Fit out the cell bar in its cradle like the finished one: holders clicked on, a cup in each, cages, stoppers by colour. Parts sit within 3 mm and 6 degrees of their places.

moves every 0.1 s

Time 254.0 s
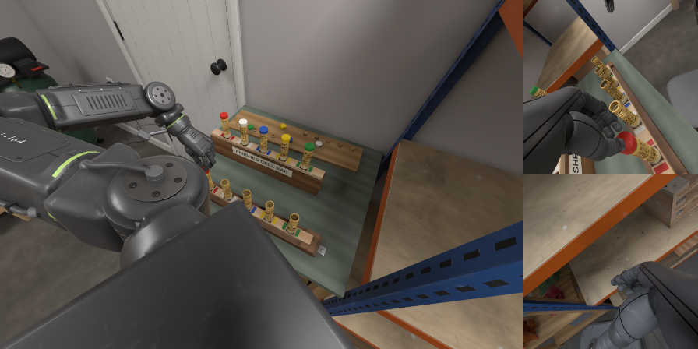C553 R594618195437548561574561528081t513490603i518589604m503590605r489590602l476588586e547566116 L460608341500600500410500544005t513469605i520451605m505452605r492466556l482467550e402539297 E553553

Lt500495500i500505500m500505500
Lt500495500i500505500m500505500
L500501500t500497499i500501499m500501499
L500504500t500492497i499504498m500504498r500500499l501500499
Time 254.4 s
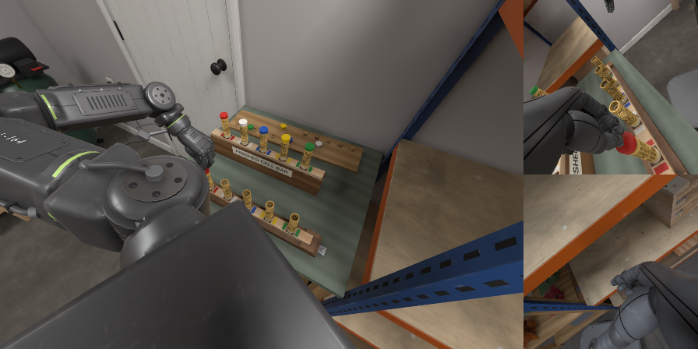C553 R594618195437548561574561528081t513490603i518589604m503590605r489590602l476588586e547566116 L460608341500600500410500544000t513465605i520456605m505457606r492466556l482467550e402539297 E553553

L500507500t501489496i499505498m499506497r500500497l501500498
L501509500t500493498i499504500m499505499
L500510500t500495499i499502500m500503499l500500498
L499512500r500500498l500500498
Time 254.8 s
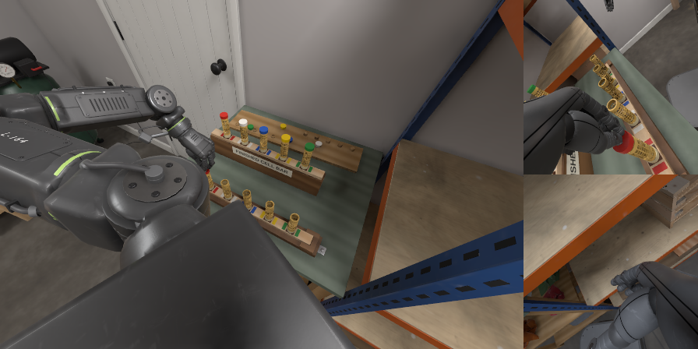C553 R594618195437548561574561528081t513490603i518589604m503590605r489590602l476588586e547566116 L460610341500600500410500544000t513463604i520457606m505458605r492466553l482467548e402539298 E553553

L498515501500500501500t501493497i499503498m500503498
L499514502502500504500t501492497m500504498r500500498l500499498
L500512502502500507500t501492497i499505498r500499498
L500512502500500506500t501491497m499505498r500500498l500499498
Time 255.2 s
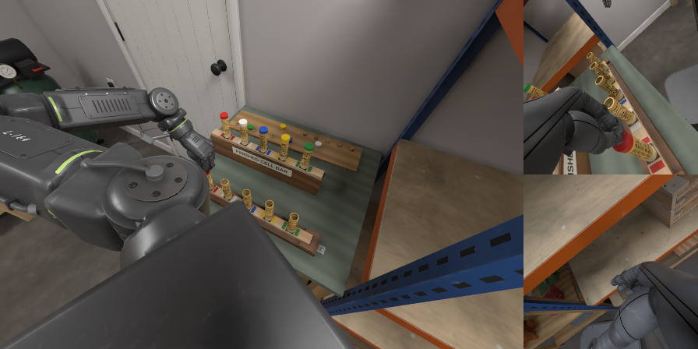C553 R594619195437548561574561528081t513490603i518589604m503590605r489590602l476588586e547566117 L459611342497600502410496544000t513462604i520457605m506458605r492466551l482466546e402539300 E553553

L499512503496500502500r500500498
L498511504496500497500r500499498l500499498
L497511503499500494500
hold
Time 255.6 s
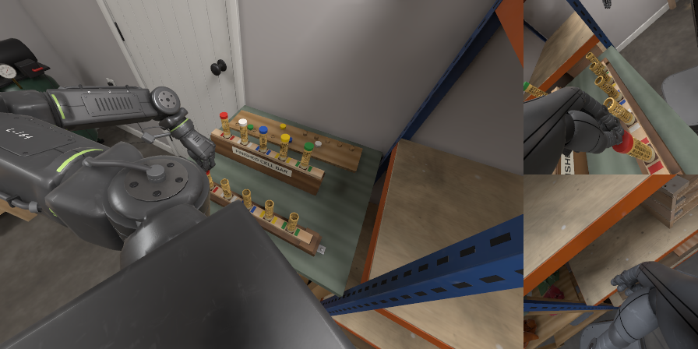C553 R594619195437548561574561528081t513490603i518589604m503590605r489590602l476588586e547566117 L459611342497600499410498544000t513462604i520457605m505459604r492465548l482465544e402539301 E553553

hold
Lr499499499l500500499
hold
hold
L499512503497500501500
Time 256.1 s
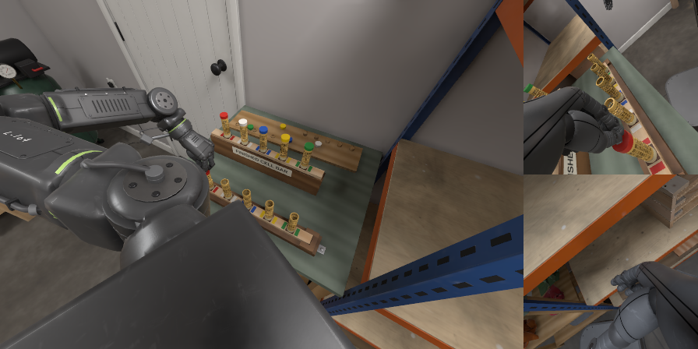C553 R594619195437548561574561528081t513490603i518589604m503590605r489590602l476588586e547566117 L459611342499600500410500544000t513462604i520457605m505459605r491464547l482465543e402539300 E553553

L500512504495500503500
L500511503499500504500
L500511502505500504500
L498511500508500499500
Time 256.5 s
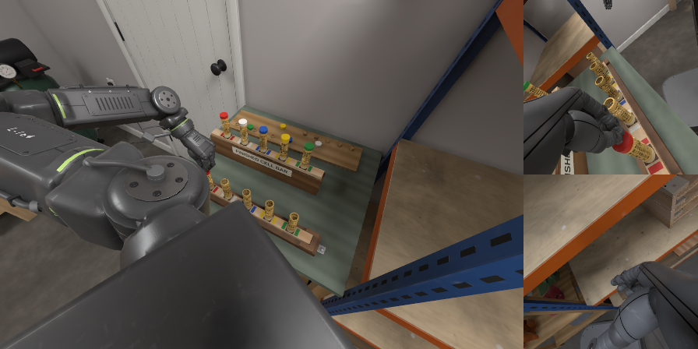C553 R594619195437548561574561528081t513490603i518589604m503590605r489590602l476588586e547566117 L459611342496600499410497544000t513462604i520457605m505459604r491464547l482465543e403539301 E553553

L497512501506500494500
L497512502501500494500
L498512504496500498500
L499512504495500501500
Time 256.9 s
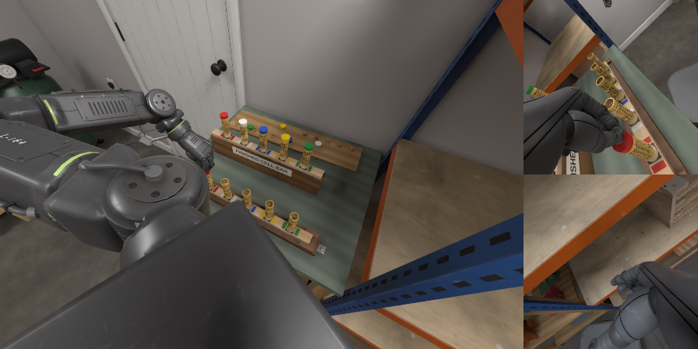C553 R594619195437548561574561528081t513490603i518589604m503590605r489590602l476588586e547566117 L459611342501600503410499543000t513461604i520457605m505459605r491464547l482465543e402540299 E553553

hold
hold
hold
L500505502
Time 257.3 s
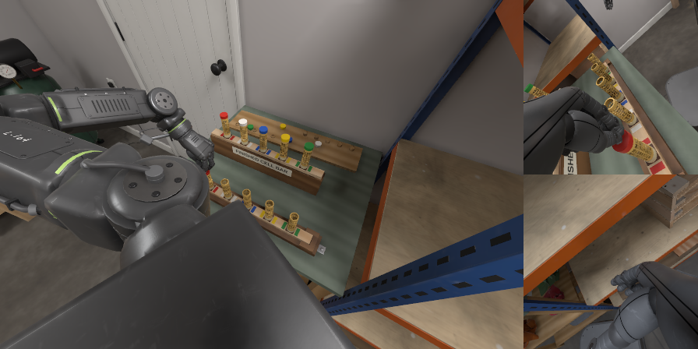C553 R594619195437548561574561528081t513490603i518589604m503590605r489590602l476588586e547566117 L459611342500600500410500543000t513461604i520457605m505459605r491464547l482465543e402539300 E553553

L501498502
L501493502
L501487501
L503480500500499500500t500499499i500499500m501497500r500500501l500500501
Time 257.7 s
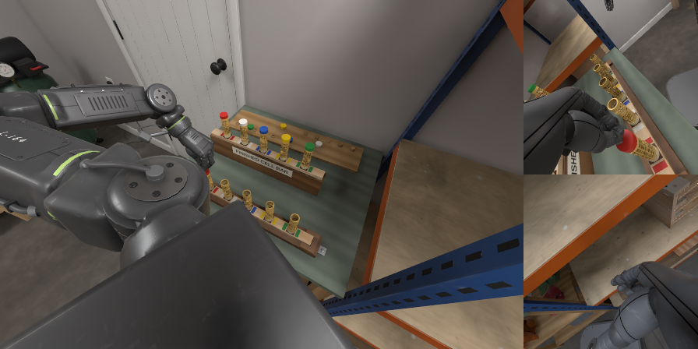C553 R594618195437548561574561528081t513490603i518589604m503590605r489590602l476588586e547566115 L460608341500600500410500543000t513462604i520456605m505459605r491464547l482465543e402538297 E553553

L507475502500498500500t500513501i501489501m501486501r500501504l501502504
L520470510500496500500t500522500i500482500m501479500r500501505l500501505
L533468519500495500500t499521500i500482500m500481500l501502506
L546468525500494500500
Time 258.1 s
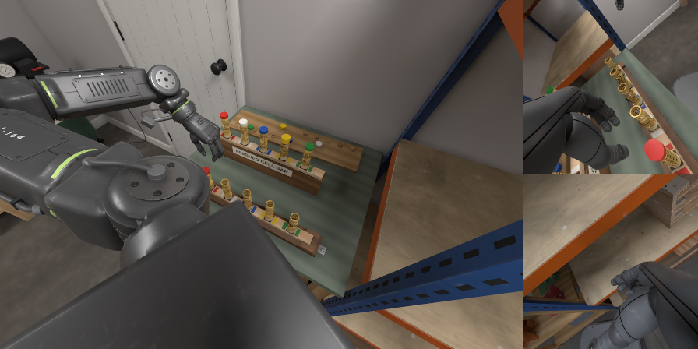C553 R594618195437548561574561528081t513490603i518589604m503590605r489590602l476588586e547566116 L467598345499600500408499539029t513481605i520439606m505439605r491465552l482467548e403537300 E553553

L552471529500493499500r500500502
L556475530500492499500
L557478530500492499500t500501500l500500501
L558482530500492500500r500500501
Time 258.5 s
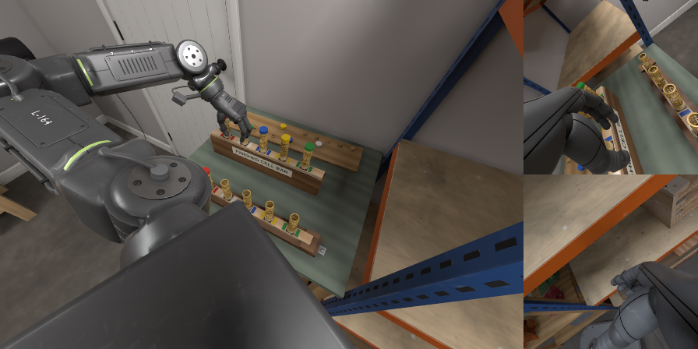C553 R594618195437548561574561528081t513490603i518589604m503590605r489590602l476588586e547566116 L485589355499600499405500531035t512485604i520436605m505436605r491465554l482467550e410537314 E553553

L559485531500492500500
L560491532501492499500
L560497533501492499500r500501501
L559506532501492499500
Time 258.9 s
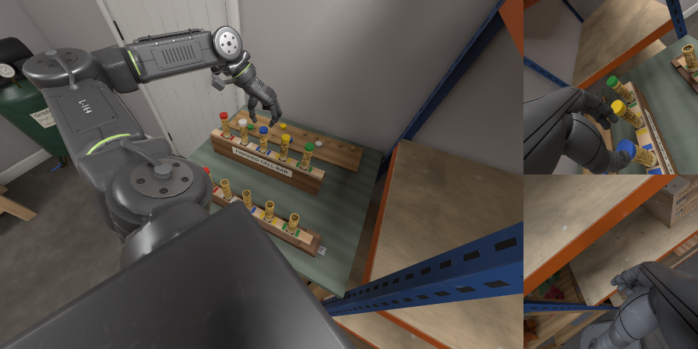C553 R594618195437548561574561528081t513490603i518589604m503590605r489590602l476588586e547566116 L506586366499600499403500523036t512485604i520436605m505436605r491466555l482467550e422541330 E553553

L559513531501492499500
L557519531501492500500
L556523530501492500500
L555528530501492500500
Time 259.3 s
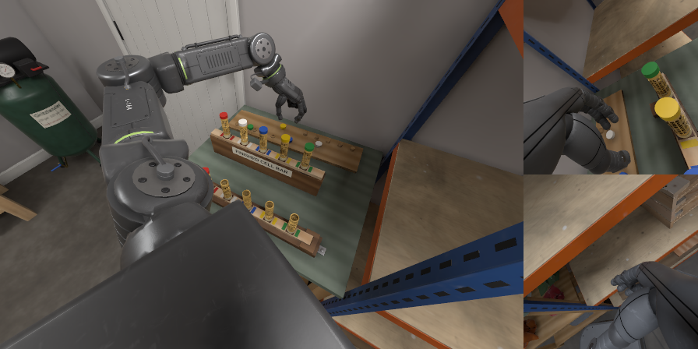C553 R594618195437548561574561528081t513490603i518589604m503590605r489590602l476588586e547566116 L525593377499600498401500513036t512485604i520436605m505436605r491466555l482467550e439548342 E553553

L554531529501492499500e552518521
L552534528502492500500e552518516
L550536527502492500500e554518513
L548539526502492500500
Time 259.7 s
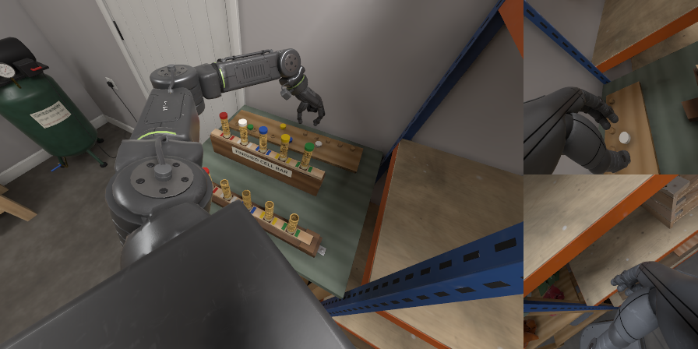C553 R594618195437548561574562528081t513490603i518589604m503590605r489590602l476588586e547566116 L543604386499600498400500504036t512485604i520436605m505436605r491466555l482467550e457555349 E553553

L545543525502492500500
L541545522502492500500
L534546519502493500500
L524541513501494500500
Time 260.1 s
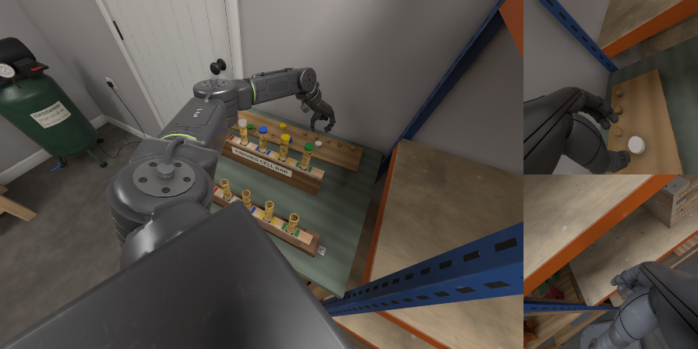C553 R594618195437548561574562528081t513490603i518589604m503590605r489590602l476588586e546566116 L557619394500600499400500496036t512485604i520436605m505436605r491466555l482467550e476563349 E553553

L513534509501496500500
L505521504502497500500
hold
L499503500
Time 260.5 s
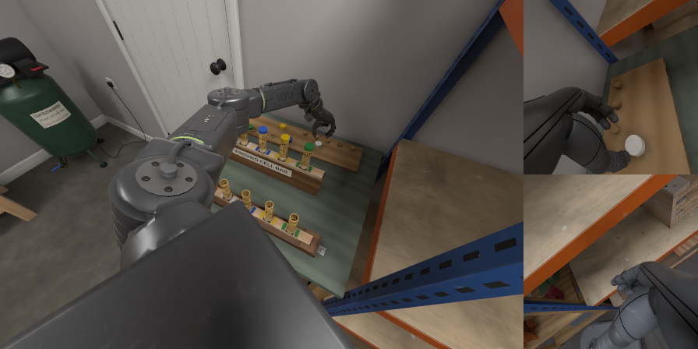C553 R594618195437548561574562528081t513490603i518589604m503590605r489590602l476588586e546566116 L560626395500600500400500492036t512485604i520436605m505436605r491466555l482467550e483567348 E553553

hold
hold
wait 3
L498498499
hold
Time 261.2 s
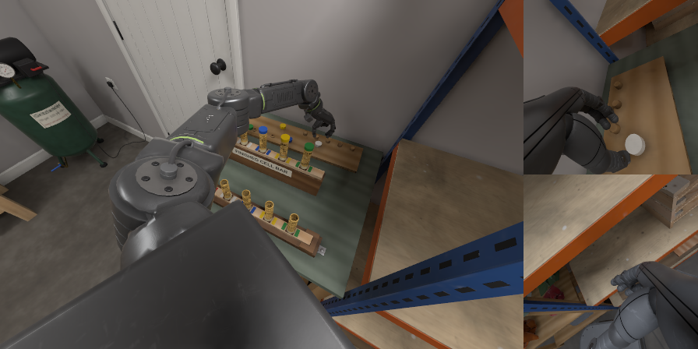C553 R594618195437548561574562528081t513490603i518589604m503590605r489590602l476588586e546566116 L560626396500600500400500492036t512485604i520436605m505436605r491466555l482467550e482567348 E553553

hold
hold
L499511499
L500521498
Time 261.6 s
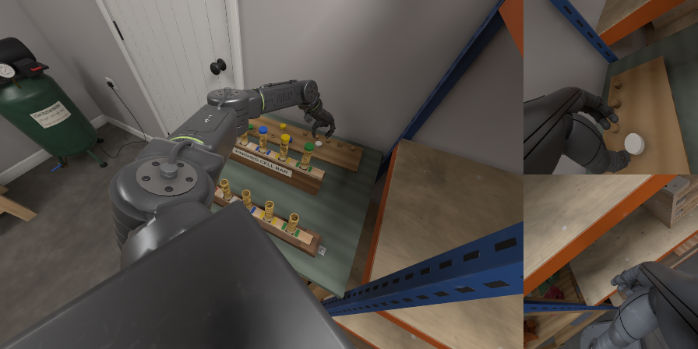C553 R594618195437548561574562528081t513490603i518589604m503590605r489590602l476588586e546566116 L559628396500600500400500492036t512485604i520436605m505436605r491466555l482467550e482567348 E553553

L500528497
L499525498
L499519499
L499512500
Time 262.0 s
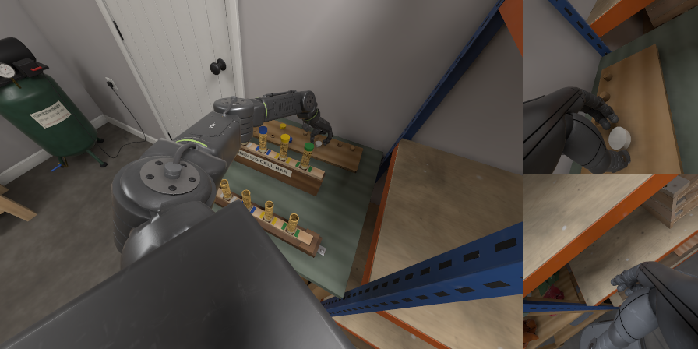C553 R594618195437548561574562528081t513490603i518589604m503590605r489590602l476588586e546566116 L559636395500600500400500492036t512485604i520436605m505436605r491466555l482467550e485572346 E553553

L499506499
hold
hold
Lt500498500i500503500m500502500
Lt500495500i500506500m500505500
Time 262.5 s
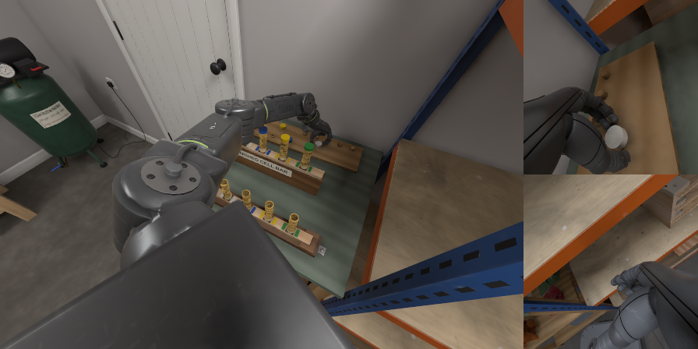C553 R594618195437548561574562528081t513490603i518589604m503590605r489590602l476588586e546566116 L560637395500600500400500492035t512485604i520437605m505436605r491466555l482467550e486573346 E553553

hold
Lt500496500i500506500m500505500
Lt500497500i500506500m500505500
Lt500497500i500506500m500505500
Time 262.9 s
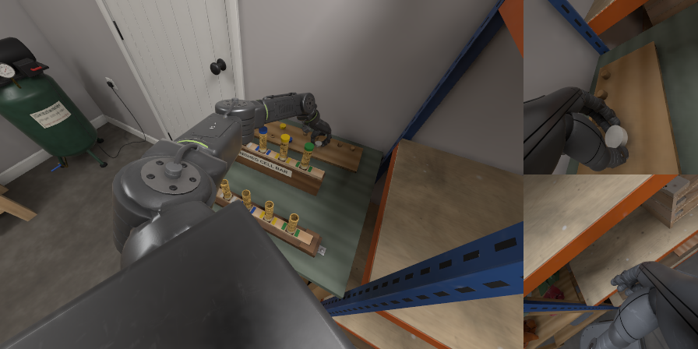C553 R594618195437548561574562528081t513490603i518589604m503590605r489590602l476588586e546566116 L559637395500600500400500492024t512480604i520444606m505443605r491466555l482467550e486572346 E553553

Lt500499500m500505500
Lt501500500i499502499m500501500
Lt501495499i499503499m500501499l500500499
Lt501489498i499505499m500502499r500500497l501500498
